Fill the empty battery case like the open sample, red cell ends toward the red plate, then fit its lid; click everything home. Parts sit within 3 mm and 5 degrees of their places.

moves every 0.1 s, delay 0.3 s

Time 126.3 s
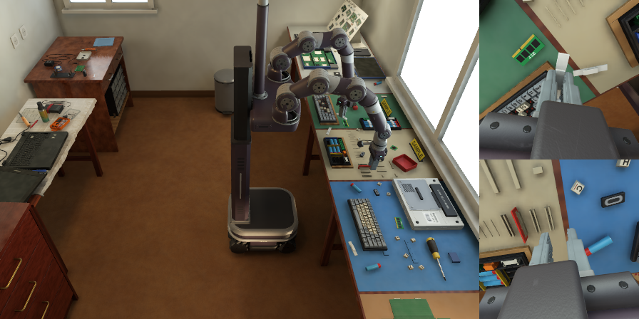C541 R675838618500600500503500400024e631726626 L656836729500600501428501430011e628715729

L481500441499475500500
L481502441499475500500
L482506442500475501500
L483516447500477501500
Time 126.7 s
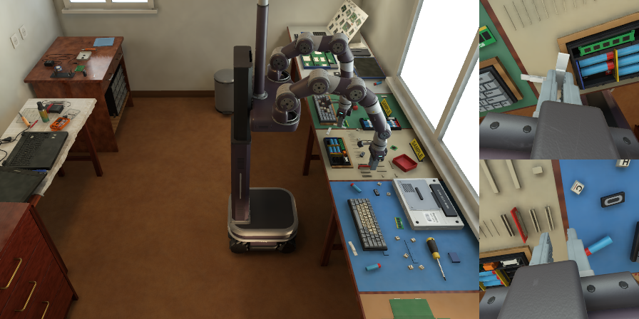C541 R675838618500600500503500400024e631726626 L649837704501600501458501409011e625714710

L486525456499481500500
L491526473499489499500
L495521488499495500500
L497512497499498500500
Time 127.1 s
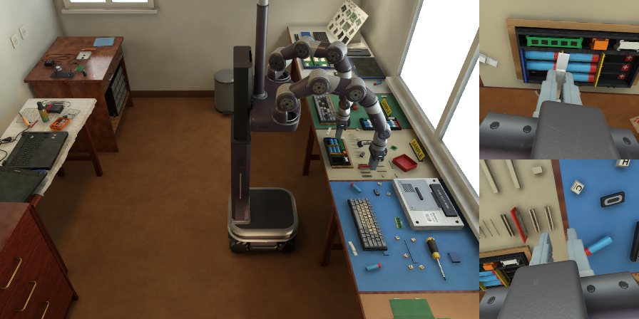C541 R674838618500600500503500400024e631726626 L642840680500600502493502400011e620718692

hold
hold
L499499500
hold
